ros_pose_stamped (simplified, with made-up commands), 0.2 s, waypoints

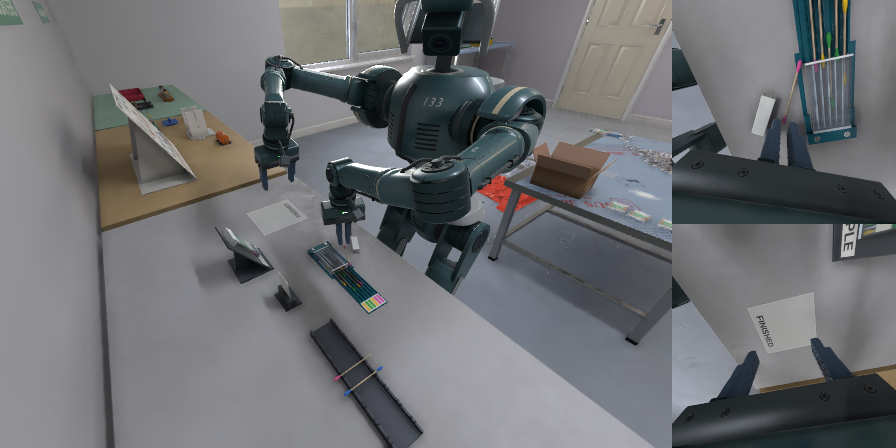R 428 -209 155, 0 -26 -96, 100 0 0, 72. L 343 -1 29, -1 0 -100, 91 -41 -1, 11. Base. Camera 718 544 558, -44 -68 -58, -83 56 -4
right_pose: {position: {x: 0.4280, y: -0.2089, z: 0.1551}, orientation: {x: 0.700, y: 0.701, z: -0.096, w: 0.093}}
right_gripper: {position: 0.0724}
left_pose: {position: {x: 0.3434, y: -0.0014, z: 0.0290}, orientation: {x: -0.840, y: -0.543, z: 0.004, w: 0.001}}
left_gripper: {position: 0.0105}
base: {forward: 0.0000, left: 0.0000, turn_left: 0.000}

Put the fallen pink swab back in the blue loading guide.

right_pose: {position: {x: 0.4282, y: -0.2088, z: 0.1551}, orientation: {x: 0.700, y: 0.701, z: -0.096, w: 0.093}}
left_pose: {position: {x: 0.3421, y: -0.0008, z: 0.0179}, orientation: {x: -0.841, y: -0.541, z: 0.004, w: 0.001}}
base: {forward: 0.0000, left: -0.0001, turn_left: 0.000}
